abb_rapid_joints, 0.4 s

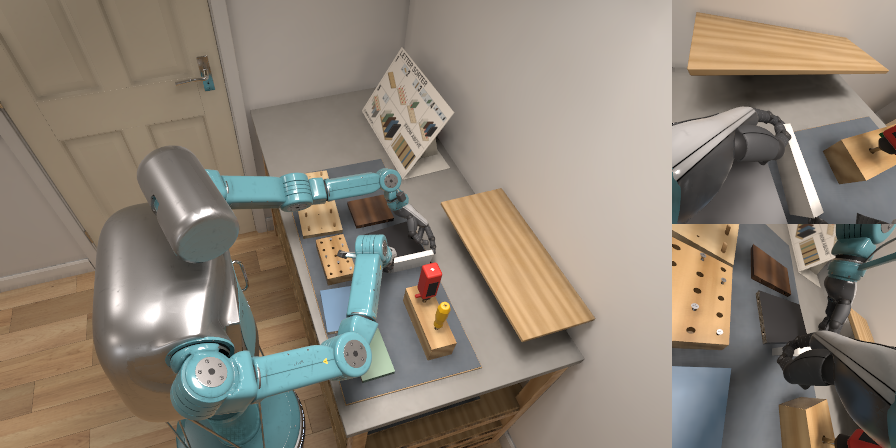R joints 68 -3 -71 70 39 -75 17, 529 79 81, 0 -24 -97, 69 70 -17, 0, tips 33 79 94, 28 109 122, 5 40 64. L joints 64 13 -21 34 64 -71 16, 644 145 86, -30 -73 -62, -92 5 39, 0, tips 33 -78 94, 29 -110 121, 5 -40 64. Torso joints 324. Base. Camera 207 -591 1219, 16 61 -78, 97 -26 0
T_ROB_R: MoveAbsJ [68.5,-2.5,-70.8,70.0,39.3,-74.8,17.3], vmax, fine, tool0;
T_ROB_R: g_MoveTo 0.0;
T_ROB_R: Set_thumb [33.0,78.5,94.0];
T_ROB_R: Set_index [28.4,109.2,121.8];
T_ROB_R: Set_middle [5.0,39.8,63.6];
T_ROB_L: MoveAbsJ [64.1,12.6,-21.3,34.4,64.4,-70.7,15.8], vmax, fine, tool0;
T_ROB_L: g_MoveTo 0.0;
T_ROB_L: Set_thumb [33.1,-78.1,94.3];
T_ROB_L: Set_index [28.8,-109.9,121.0];
T_ROB_L: Set_middle [5.5,-40.1,64.1];
Set_torso [323.9];
Set_base [0.0,0.0,0.0];

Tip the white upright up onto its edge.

T_ROB_R: MoveAbsJ [70.2,-3.7,-73.3,67.7,40.6,-73.2,19.1], vmax, fine, tool0;
T_ROB_R: Set_thumb [32.5,78.2,94.8];
T_ROB_R: Set_index [25.4,114.2,118.8];
T_ROB_R: Set_middle [5.0,39.9,63.5];
T_ROB_L: MoveAbsJ [64.2,13.2,-21.0,33.4,64.9,-71.3,14.5], vmax, fine, tool0;
T_ROB_L: Set_thumb [33.0,-77.8,94.7];
T_ROB_L: Set_index [27.4,-101.3,123.5];
T_ROB_L: Set_middle [5.5,-40.1,64.0];
Set_torso [324.9];
